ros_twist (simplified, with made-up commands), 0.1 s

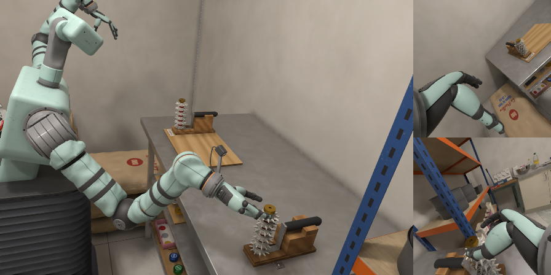R 576 -607 168, 92 -18 -35, -19 -98 0, 34, tips 13 8 104, 13 71 105, 5 36 63. L 330 453 374, 0 0 -100, -100 0 0, 81, tips 13 10 103, 18 -89 104, 3 -89 105. Base. Camera 175 -1086 619, 39 82 -43, 92 -38 11

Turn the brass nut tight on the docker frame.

right_twist: {linear: {x: -0.056, y: 0.012, z: 0.089}, angular: {x: 0.08, y: 0.47, z: 0.08}}
right_gripper: {position: 0.036}
right_thumb: {thumb_x: 0.000, thumb_y: 0.000, thumb_z: 0.000}
right_index: {index_x: 0.000, index_y: 0.000, index_z: 0.000}
right_middle: {middle_x: 0.000, middle_y: 0.000, middle_z: 0.000}
left_twist: {linear: {x: 0.000, y: 0.000, z: 0.000}, angular: {x: 0.00, y: 0.00, z: 0.00}}
left_gripper: {position: 0.081}
left_thumb: {thumb_x: 0.000, thumb_y: 0.000, thumb_z: 0.000}
left_index: {index_x: 0.000, index_y: 0.000, index_z: 0.000}
left_middle: {middle_x: 0.000, middle_y: 0.000, middle_z: 0.000}
cmd_vel: {linear: {x: 0.000, y: 0.000}, angular: {z: 0.00}}
